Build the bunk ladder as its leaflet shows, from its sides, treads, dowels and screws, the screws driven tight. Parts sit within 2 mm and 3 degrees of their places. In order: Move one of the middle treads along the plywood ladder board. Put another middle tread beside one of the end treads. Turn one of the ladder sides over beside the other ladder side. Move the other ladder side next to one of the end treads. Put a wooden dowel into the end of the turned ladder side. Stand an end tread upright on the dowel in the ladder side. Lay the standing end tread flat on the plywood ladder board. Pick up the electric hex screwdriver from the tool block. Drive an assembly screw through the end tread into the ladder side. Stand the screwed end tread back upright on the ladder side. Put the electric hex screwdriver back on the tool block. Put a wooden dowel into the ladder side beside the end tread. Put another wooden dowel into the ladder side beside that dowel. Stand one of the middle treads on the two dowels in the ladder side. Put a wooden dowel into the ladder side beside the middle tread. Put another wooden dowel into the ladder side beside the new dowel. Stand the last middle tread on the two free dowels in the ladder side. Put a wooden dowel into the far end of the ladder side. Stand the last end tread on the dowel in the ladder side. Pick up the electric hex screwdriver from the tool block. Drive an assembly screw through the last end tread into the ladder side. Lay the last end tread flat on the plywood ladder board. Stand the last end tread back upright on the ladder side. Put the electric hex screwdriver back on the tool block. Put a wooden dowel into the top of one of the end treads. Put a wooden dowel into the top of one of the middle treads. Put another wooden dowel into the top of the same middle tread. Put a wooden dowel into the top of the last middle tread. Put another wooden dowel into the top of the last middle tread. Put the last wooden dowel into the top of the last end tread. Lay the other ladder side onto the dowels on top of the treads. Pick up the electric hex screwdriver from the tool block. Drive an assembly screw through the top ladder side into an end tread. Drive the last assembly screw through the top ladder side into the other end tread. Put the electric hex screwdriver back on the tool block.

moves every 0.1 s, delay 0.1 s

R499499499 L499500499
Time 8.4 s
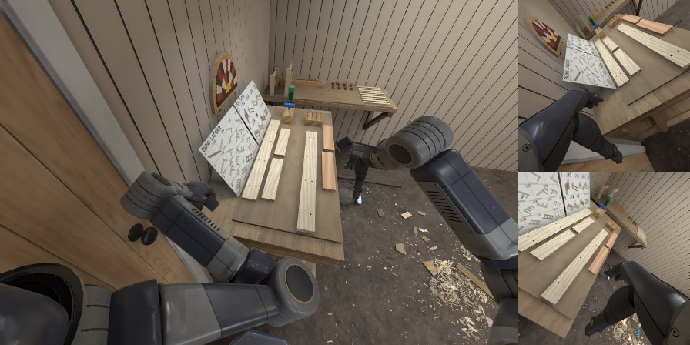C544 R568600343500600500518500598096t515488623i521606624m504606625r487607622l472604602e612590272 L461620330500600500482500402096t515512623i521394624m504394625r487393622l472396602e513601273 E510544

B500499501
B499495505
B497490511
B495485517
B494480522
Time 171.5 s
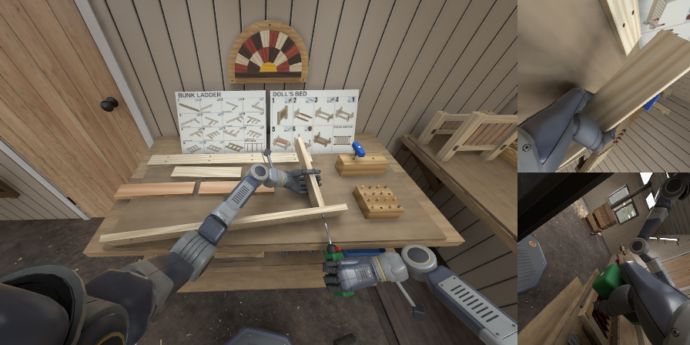C545 R554661295457586527412467465000t514528627i522548616m505537608r488542613l473553605e619602225 L556627373597475496475410465021t522472621i521430622m505443620r488431621l474416608e459622297 E510544

hold
hold
hold
hold
hold
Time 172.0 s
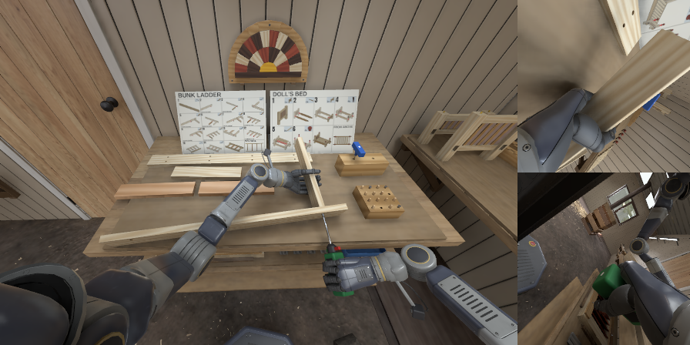C545 R554661296457586528412467465000t514528627i522548616m505537608r488542613l473553605e619602225 L556627373597475496475410465021t523472621i521430622m505443620r488431621l474417608e459622297 E510544

hold
hold
hold
L503501490498501497500
hold
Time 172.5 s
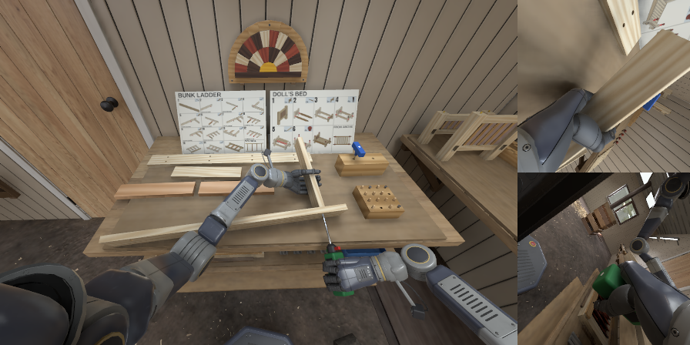C545 R554661296457586527412467465000t514528627i522548616m505537608r488542613l473553605e619602225 L556627373597475496475410465021t523472621i521430622m505443620r488431621l474417608e459622297 E510544

hold
hold
hold
hold
hold
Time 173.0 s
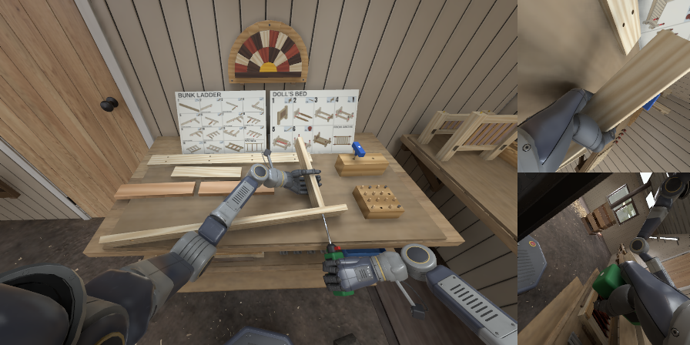C545 R554661296457586527412467465000t514528627i522548616m505537608r488542613l473553605e619602225 L556627373597475496475410464021t523472621i521430622m505443620r488431621l474417608e459622297 E510544

hold
hold
hold
hold
L503502491498502499500
R500496505
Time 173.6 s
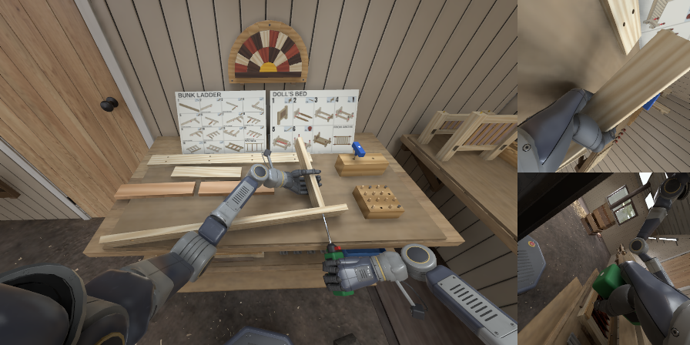C545 R554660296456586527412467465000t514528627i522548616m505537608r488542613l473553605e619603225 L556627373596474496474410465021t523472621i521430622m505443620r488431621l474416608e459622298 E510544

L504501491499502498500
R500495504 L504500490
R499495504496500502500 L504500490499502498500
hold
R499495505 L504500491498502498500
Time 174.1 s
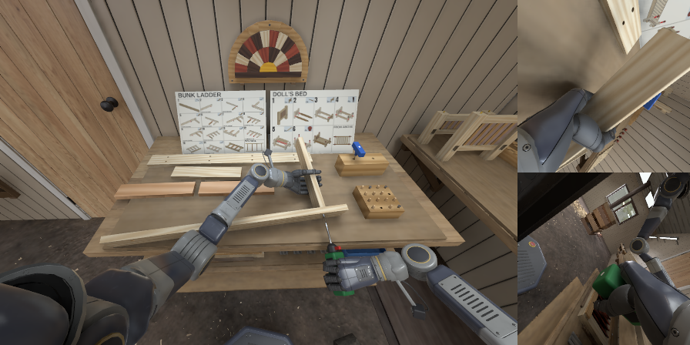C545 R554660296457586526412467466000t514528627i522548616m505537608r488542613l473553605e620602225 L556627373597475494474410465021t523472621i521430622m505443620r488431621l474416608e460621298 E510544

hold
R499496505 L504500490498503497500
L504501490
hold
L504500490499502499500
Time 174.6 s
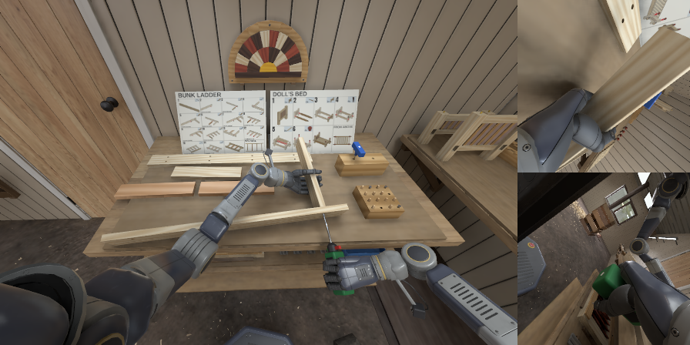C545 R554660296457586526412466466000t514528627i521548616m505537608r488542613l473553605e619602225 L557627373596474493473410466021t523472621i521430622m505443620r488431621l474416608e460620299 E510544

R499496505 L505500490499503499500
L505501490498503498500
R499496506 L504501490
hold
hold
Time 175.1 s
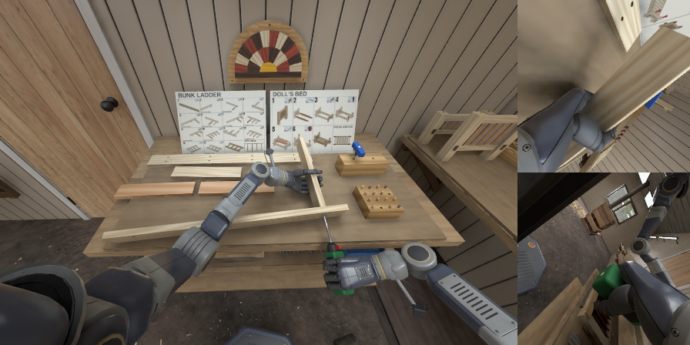C545 R554660296457586526412466466000t514528627i521548616m505537608r488542613l473553605e619602225 L557627373596474491473410466021t523472621i521430622m505443620r488431621l474416608e461620299 E510544

hold
R499496505497500501500
hold
R499496506
hold
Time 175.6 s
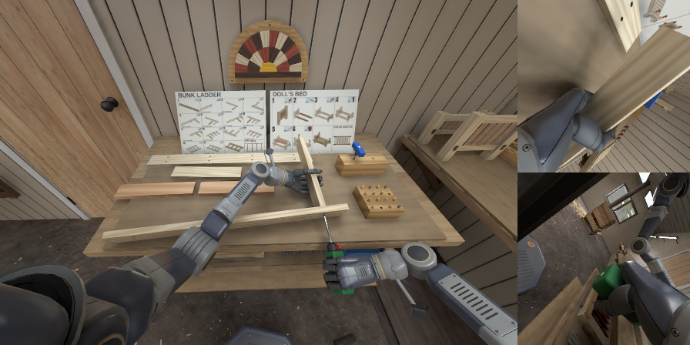C545 R554660296457586527412467466000t514527627i521548616m505537608r488542613l473553605e620602225 L557627373596475491473410466021t523472621i521430622m505443620r488431621l474416608e461620300 E510544

hold
hold
R499496506
hold
hold
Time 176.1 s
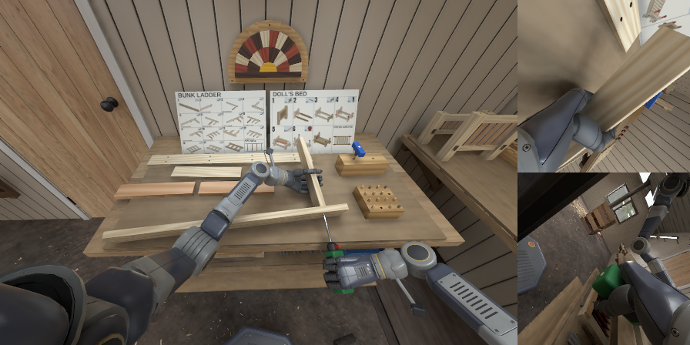C545 R554660297457586527412467466000t514527627i521548616m505537608r488542613l473553605e620602226 L557627373596475491473410466021t523472621i521430622m505443620r488431621l474416608e461620300 E510544

hold
R499496506
hold
hold
R499496506
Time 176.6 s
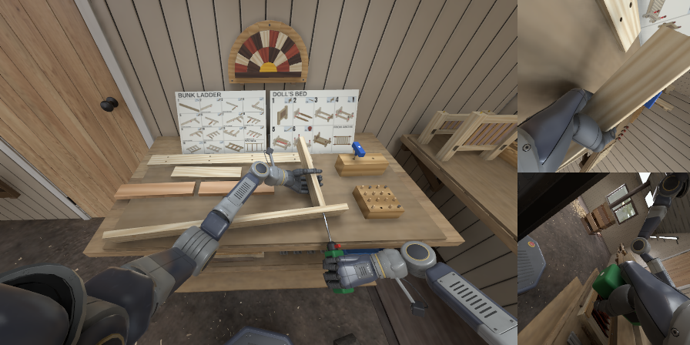C545 R554660297457586527412467466000t514527627i521548616m505537608r488542613l473553605e619602226 L557627373596475491473410466021t523472621i521430622m505443620r488431621l474416608e461619300 E510544

hold
hold
R499496506
hold
R499496506
